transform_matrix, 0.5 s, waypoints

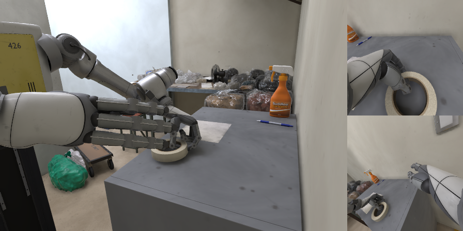R 591 -83 1106, -11 86 -50, 98 17 8, 40, tips 30 105 101, 29 155 104, 5 166 110, -19 157 105. L 587 215 916, 19 -40 -90, -86 -50 4, 4, tips 17 -33 122, 20 -60 123, 7 -47 76, -11 -43 68. Camera 848 -335 1224, -45 84 -30, 89 46 -5
right matrix: -0.153 0.982 -0.113 0.591 0.484 0.174 0.858 -0.083 0.862 0.077 -0.502 1.106; gripper: 0.040; thumb: 0.030 0.105 0.101; index: 0.029 0.155 0.104; middle: 0.005 0.166 0.110; ring: -0.019 0.157 0.105
left matrix: 0.465 -0.865 0.191 0.587 -0.769 -0.501 -0.396 0.215 0.438 0.037 -0.898 0.916; gripper: 0.004; thumb: 0.017 -0.033 0.122; index: 0.020 -0.060 0.123; middle: 0.007 -0.047 0.076; ring: -0.011 -0.043 0.068

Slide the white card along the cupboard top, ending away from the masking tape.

right matrix: -0.255 0.955 -0.153 0.558 0.599 0.280 0.750 -0.003 0.759 0.100 -0.643 1.074; thumb: 0.030 0.104 0.101; ring: -0.019 0.156 0.105
left matrix: 0.591 -0.763 0.262 0.583 -0.677 -0.645 -0.354 0.281 0.439 0.032 -0.898 0.963; gripper: 0.000; thumb: 0.018 -0.049 0.117; index: 0.022 -0.046 0.116; middle: 0.007 -0.047 0.070; ring: -0.011 -0.044 0.063
